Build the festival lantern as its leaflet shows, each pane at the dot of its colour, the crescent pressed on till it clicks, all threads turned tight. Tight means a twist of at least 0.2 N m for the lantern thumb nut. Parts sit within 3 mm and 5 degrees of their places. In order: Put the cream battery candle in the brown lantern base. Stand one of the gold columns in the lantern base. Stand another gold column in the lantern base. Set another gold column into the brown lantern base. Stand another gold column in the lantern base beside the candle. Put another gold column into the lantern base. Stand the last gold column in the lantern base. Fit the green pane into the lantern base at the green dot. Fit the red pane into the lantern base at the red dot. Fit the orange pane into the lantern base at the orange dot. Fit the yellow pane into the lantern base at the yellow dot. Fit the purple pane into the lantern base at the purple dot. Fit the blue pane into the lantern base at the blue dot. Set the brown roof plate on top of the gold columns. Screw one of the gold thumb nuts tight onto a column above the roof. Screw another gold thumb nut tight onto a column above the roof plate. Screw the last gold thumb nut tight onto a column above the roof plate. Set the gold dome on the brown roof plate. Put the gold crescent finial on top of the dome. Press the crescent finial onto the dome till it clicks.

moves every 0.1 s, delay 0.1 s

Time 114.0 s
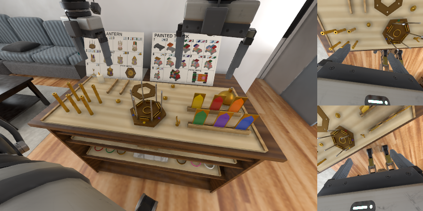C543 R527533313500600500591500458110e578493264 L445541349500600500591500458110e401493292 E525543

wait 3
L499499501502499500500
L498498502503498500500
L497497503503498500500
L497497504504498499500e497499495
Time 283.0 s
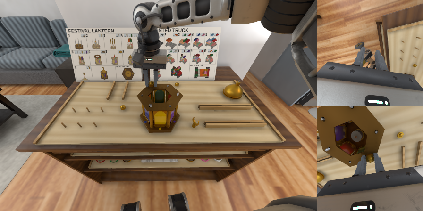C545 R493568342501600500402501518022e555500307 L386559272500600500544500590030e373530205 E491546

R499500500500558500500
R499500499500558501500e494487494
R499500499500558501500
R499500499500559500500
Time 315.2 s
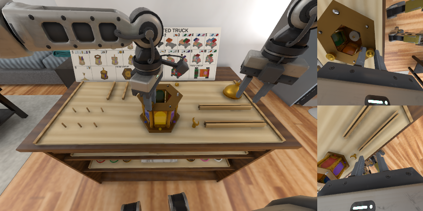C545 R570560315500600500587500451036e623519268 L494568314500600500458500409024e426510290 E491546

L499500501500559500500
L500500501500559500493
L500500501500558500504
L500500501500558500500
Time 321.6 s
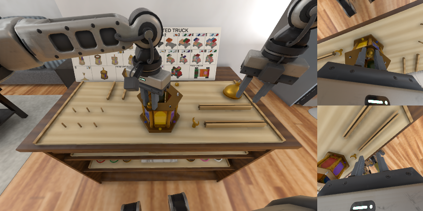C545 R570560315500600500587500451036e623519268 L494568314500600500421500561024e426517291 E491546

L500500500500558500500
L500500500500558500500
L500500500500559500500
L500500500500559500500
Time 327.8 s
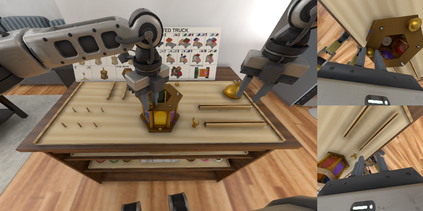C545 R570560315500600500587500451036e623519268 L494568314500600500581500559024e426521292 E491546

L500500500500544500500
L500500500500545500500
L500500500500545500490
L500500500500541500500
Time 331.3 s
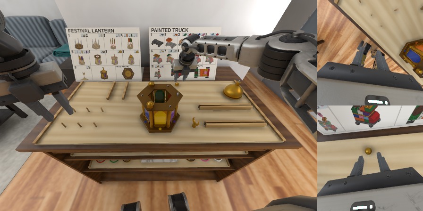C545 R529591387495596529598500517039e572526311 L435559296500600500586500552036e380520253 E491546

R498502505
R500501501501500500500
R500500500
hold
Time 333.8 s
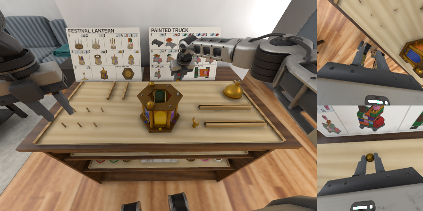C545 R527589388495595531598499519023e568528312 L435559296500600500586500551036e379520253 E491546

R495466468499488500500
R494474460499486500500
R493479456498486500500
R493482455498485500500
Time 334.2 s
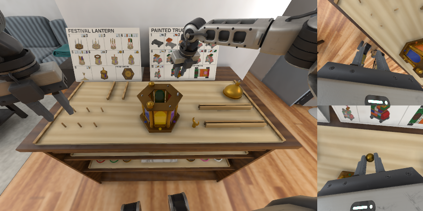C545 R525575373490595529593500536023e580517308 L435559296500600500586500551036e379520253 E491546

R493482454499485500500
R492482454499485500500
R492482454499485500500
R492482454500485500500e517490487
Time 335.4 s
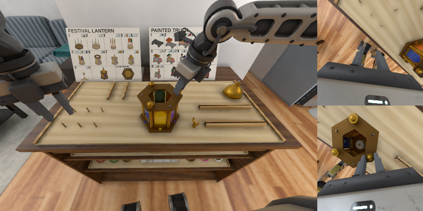C545 R518563328476595520565500576023e600510295 L435559296500600500586500551036e379520253 E491546

hold
R500501500
R500503500500500499500
R500506500499500499500
R500508500
R500508500
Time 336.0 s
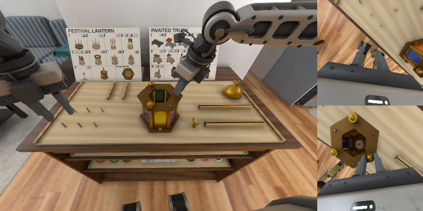C545 R518564328477595520565500576023e600510295 L435559296500600500586500551036e379520253 E491546

R500505500
hold
hold
R500501500500500500510
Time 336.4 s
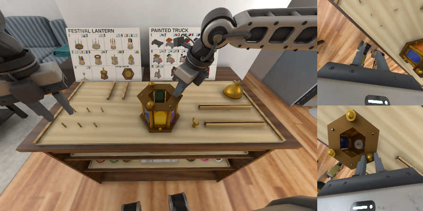C545 R518566328477595520565500576023e600511296 L435559296500600500586500551036e379520253 E491546

hold
hold
hold
R500500500496500495500
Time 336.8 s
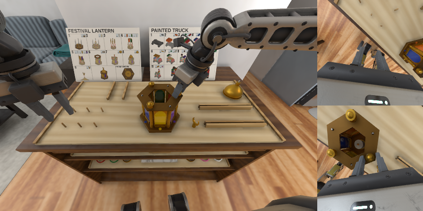C545 R518567328477595520565500576033e600511296 L435559296500600500586500551036e379520253 E491546

R500501500488500486500
R499501500486500483500
R499501499489500487500
R501501499493500492500
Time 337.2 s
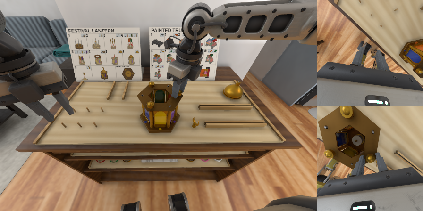C545 R518567328493600506565500576033e590508301 L435560296500600500586500551036e380520253 E491546

hold
hold
hold
R500500500500524500486e498494499
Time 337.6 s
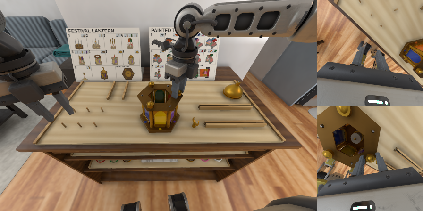C545 R518567328500600500565500576033e586508303 L435559296500600500586500551036e379520253 E491546

R500500500500548500500
R499499500500556500500
R499499500500556500500e498492498
R499499500500556500495 L500500500
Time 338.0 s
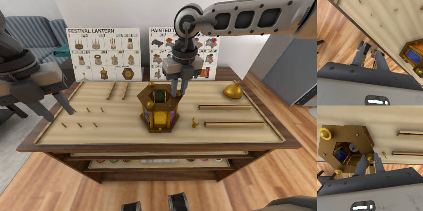C545 R518567328501600500598499518023e585505302 L435560296500600500586500551036e379520253 E491546

R499499500500557500500
R499499500500557501500e498490497
R499499500500556501500
R500499500500556500500
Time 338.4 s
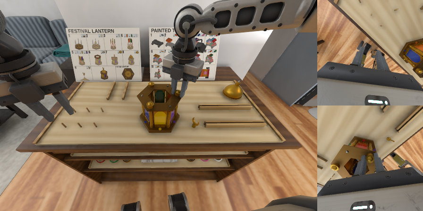C545 R518568328500600500584500446023e584502301 L435560296500600500586500551036e379520253 E491546

R500499500500557500500e496490497
R500499500500557500500
R500499500500557500500
R500499500500556500500e495489496
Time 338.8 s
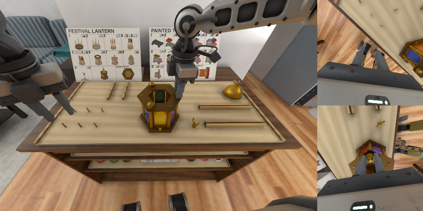C545 R518568328500600500502500400023e583498300 L435560296500600500586500551036e379520253 E491546

R500499500500556500500
R500499500499557500500
R500499500499557500500e493487495
R499499499500557500500
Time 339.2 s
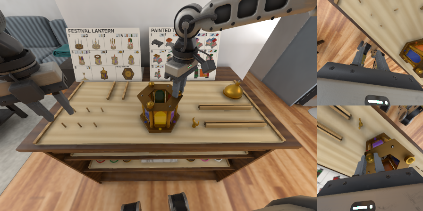C545 R518567328500600500425500433023e581493298 L435560296500600500586500551036e379520253 E491546

R499499499500556500500e498495498
R499499499500556500500
R499499499500557500500e500500500
R499499499500557500500
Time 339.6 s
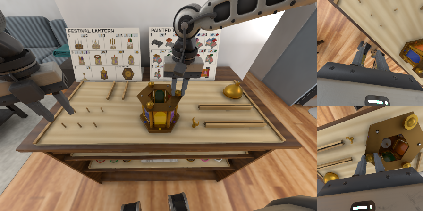C545 R519568328501600500401500514023e579489297 L435560296500600500586500551036e379520253 E491546

R499499499499556501500e501502501 L500500500
R499499499499556501500e502504502
R499499499500557501500e501502501
R499499499500557500500
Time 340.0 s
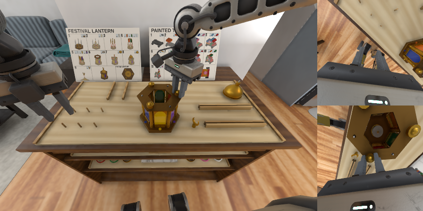C545 R519568328500600500446500584023e580490297 L435560296500600500586500551036e379520253 E491546

R499499500499548500510
R498499500500507500500
R500500500500464500500
R501501500500446500500
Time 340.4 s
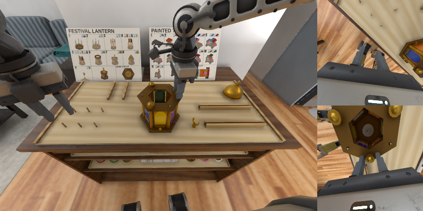C545 R518567328501600500478500598033e579489297 L435560296500600500586500551036e380520253 E491546

R501501500500442500500
R500500499500441500500
R500500500500442500500e505510503
R500500500500442500500
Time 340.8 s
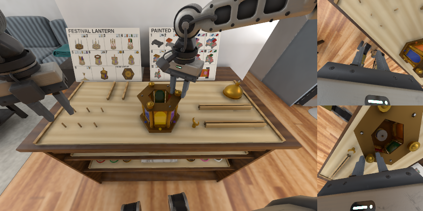C545 R518567328500600500411500545033e582495299 L435560296500600500586500551036e379520253 E491546

R500500500500442500500
R500500501500442500500
R500500500500441500500e502508503
R500500500500441500500
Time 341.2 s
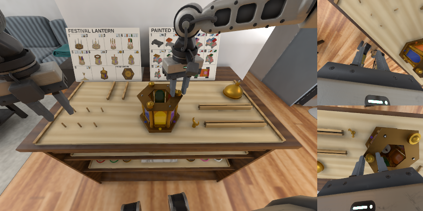C545 R518567328500600500409500459033e584499301 L435559296500600500586500551036e379520253 E491546

R500500500500442500500
R500501500500442501500e503508502
R500500500500442501500
R500500500500442500500
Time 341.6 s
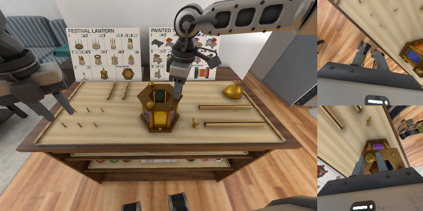C545 R518567328500600500475500403033e585503302 L435560296500600500586500551036e379520253 E491546

R500500500501442500500
R500500500500441500500e502506501
R500500500500441500500
R500500500500442500500
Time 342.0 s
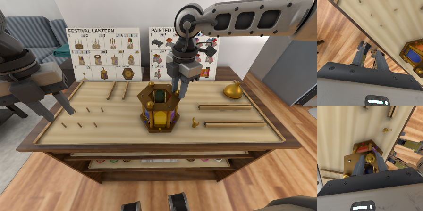C545 R518567328500600500550500414033e586507303 L435560296500600500586500551036e379520253 E491546

R500500500500442500500e501504501
R500500500500442500500
R500500500500442500500
R500501500500441500500
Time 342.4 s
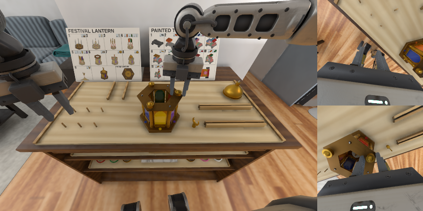C545 R518567328500600500599500485033e586509303 L435559296500600500586500551036e379520253 E491546

R500500500500441500500e501505501
R500500500500442500500
R500500500500446500500
R500500500500466500500
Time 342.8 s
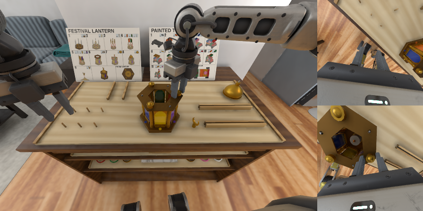C545 R518567328500600500567500575033e586512304 L435560296500600500586500551036e380520253 E491546

hold
hold
hold
R500501500500525500486e500495499
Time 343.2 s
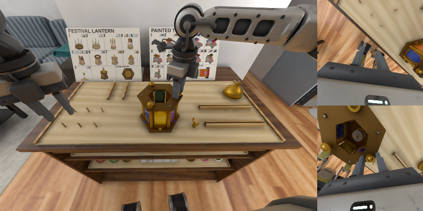C545 R518567328500600500551500586033e586513304 L435560296500600500586500551036e379520253 E491546

R500500500500549500500
R500499500500557500500
R500499500500558500500e500493498
R500499499500558500500
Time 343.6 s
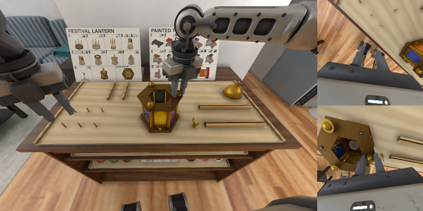C545 R518568328500600500594500534023e586512304 L435560296500600500586500551036e379520253 E491546

R500499499500558500494
R500499499500559500500e499492498
R499499499500559500500
R499499499500558500500
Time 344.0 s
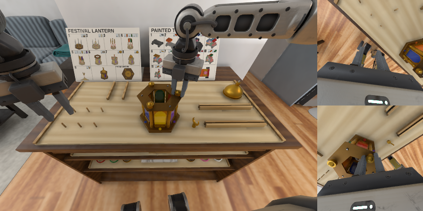C545 R519568328500600500585500448023e586508303 L435560296500600500586500551036e379520253 E491546

R499499500500558500500e499492498
R499499500500558501500
R499499500500558501500
R499499500500558500500e497491498
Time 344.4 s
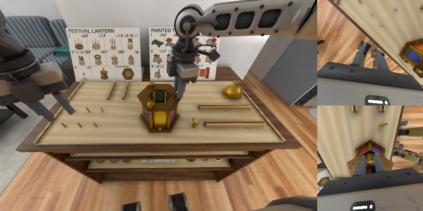C545 R519568328500600500524500403023e586506302 L435559296500600500586500551036e379520253 E491546

R499499500500558500500
R499499500500558500500
R499499500500558500500e497490497
R499499500500559501500
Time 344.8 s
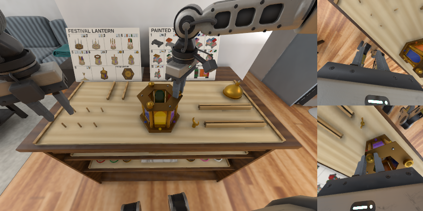C545 R518568328501600500432500427022e584502302 L435560296500600500586500551036e379520253 E491546

R499499500500559500500
R499499500500558500500e496489497
R499499500500558501500
R499499500500558500500
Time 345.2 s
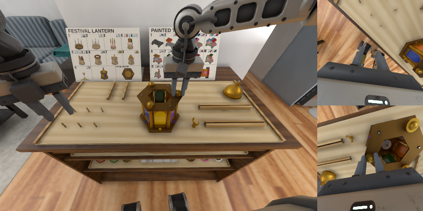C545 R518568328500600500400500508022e583498300 L435560296500600500586500551036e379520253 E491546

R499499500500558500500e495487495
R499499500500558500500
R499499500500558500500
R499499500500558501500
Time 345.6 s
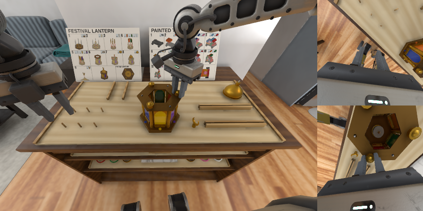C545 R519568328501600500434500575022e581493298 L435560296500600500586500551036e379520253 E491546

R499499500500550500510
R499499500500509500500
R500500500500465500500e504506502
R501501500500445500500
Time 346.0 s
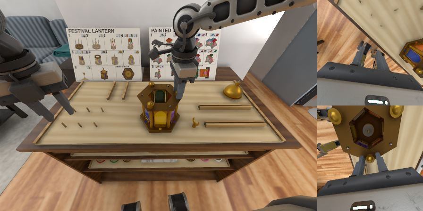C545 R518567328500600500477500597032e579490297 L435560296500600500586500551036e380520253 E491546

R501500500500442500500
R500500500500442500500
R500501500500442500500e505510504
R500501500500442500500
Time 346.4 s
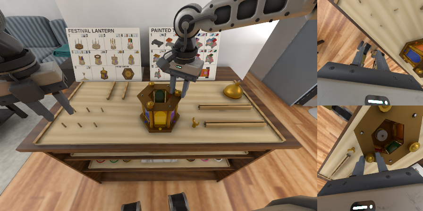C545 R518567328500600500410500544032e582495299 L435559296500600500586500551036e379520253 E491546

R500500500500441500500
R500500500500441500500
R500500500500442500500e503508502
R500500500500442500500
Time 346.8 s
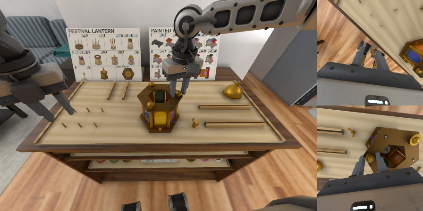C545 R518568328500600500410500457032e584500301 L435560296500600500586500551036e379520253 E491546

R500500500500442500500
R500500500500442500500e502507502
R500500500500442500500
R500500500500441501500
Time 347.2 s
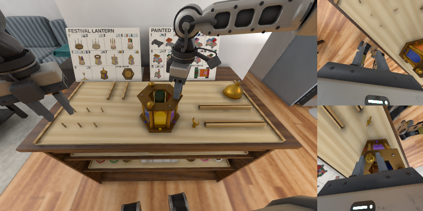C545 R518568328501600500476500403032e585503302 L435560296500600500586500551036e379520253 E491546

R501500500500441501500
R500500500500442500500e501505501
R500500500500442500500
R500500500500442500500
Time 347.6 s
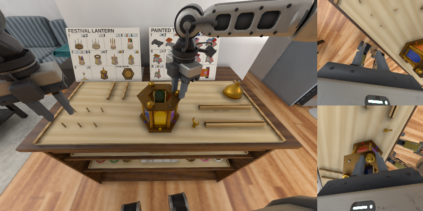C545 R518567328500600500561500421032e586507303 L435559296500600500586500551036e379520253 E491546

R500500500500442500500e500505502
R500500500501442500500
R500500500501441500500
R500501500500441500500
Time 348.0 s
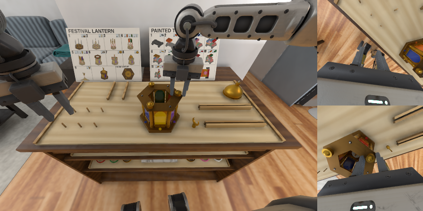C545 R518568328500600500600500497032e586510303 L435560296500600500586500551036e380520253 E491546

R500500500500442500500e500504501
R500500500500442500500
R500500500500446500500
R500500500500466500500
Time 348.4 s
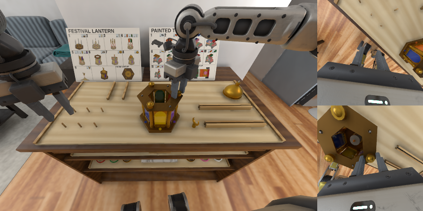C545 R518568328500600500565500576032e587513304 L435560296500600500586500551036e379520253 E491546

hold
hold
hold
R500500500500525500486e499495499
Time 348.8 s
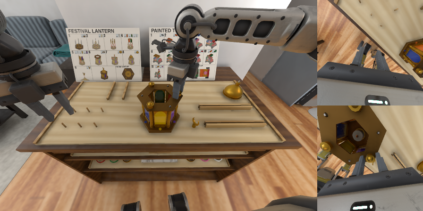C545 R518568328500600500549500587032e587514304 L435560296500600500586500551036e379520253 E491546

R500500500500549500500
R500500500500557500500
R500500500500559500500e499493499
R500500500500559500495
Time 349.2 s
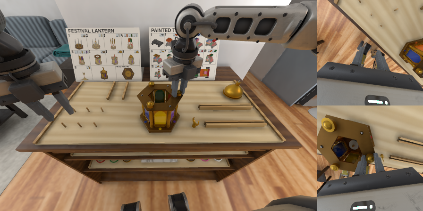C545 R518568328500600500594500535023e587512304 L435559296500600500586500551036e379520253 E491546

R500500500499558500500
R500500500499558500500e497493499
R499500500500559500500
R499500500500559500500
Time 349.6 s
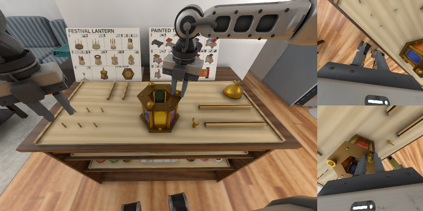C545 R518568328500600500591500459023e586509303 L435560296500600500586500551036e379520253 E491546

R499500500500558500500e498492498
R499500500500558500500
R499500500500559500500
R499500500500558500500
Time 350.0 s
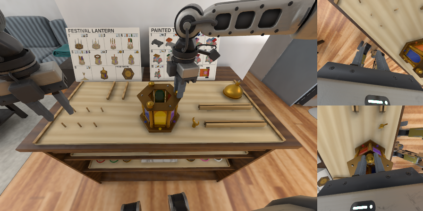C545 R519568328500600500514500401022e586506302 L435559296500600500586500551036e379520253 E491546

R499500500500558500500e498491498
R499500500500559500500
R499500500500559500500e497490497
R499500500500558501500
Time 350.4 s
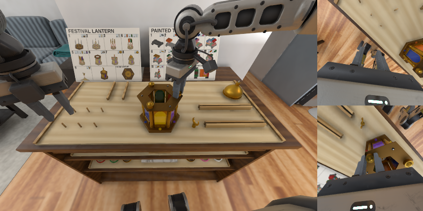C545 R519568328501600500431501427022e585503302 L435560296500600500586500551036e379520253 E491546

R499500500500558501500
R499500500500558500500e496489497
R499500500500558500500
R499500500500559501500
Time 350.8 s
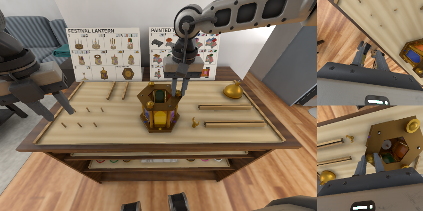C545 R518568328501600500400501507022e583498300 L435559296500600500586500551036e379520253 E491546

R499500500500559501500e495488496
R499500500500558500500
R499500500500558500500
R499500500500558501500
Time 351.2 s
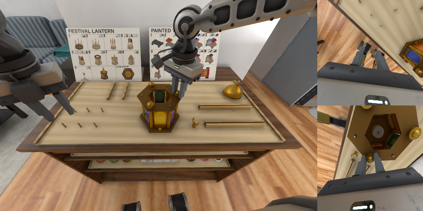C545 R518568328501600500443500582022e581493299 L435560296500600500586500551036e379520253 E491546

R499500500500550501510
R499500500500509500500
R500500500500465500500e503506502
R501500500500446500500
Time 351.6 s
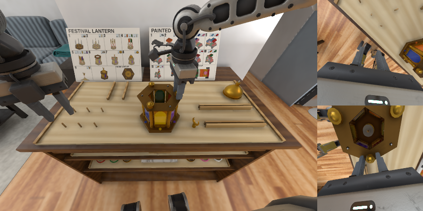C545 R518568328501600500477500597032e580490298 L435560296500600500586500551036e380520253 E491546

R501500500500442500500
R501500500500441500500
R500500501500442500500
R500500500500442500500e503508503
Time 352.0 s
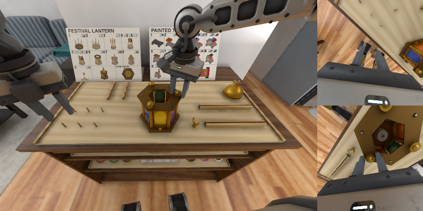C545 R519568328500600500415500553032e583496299 L435559296500600500586500551036e380520253 E491546

R500500500500442500500
R500501500500441500500
R500501500501441500500
R500500500500442500500e503507502
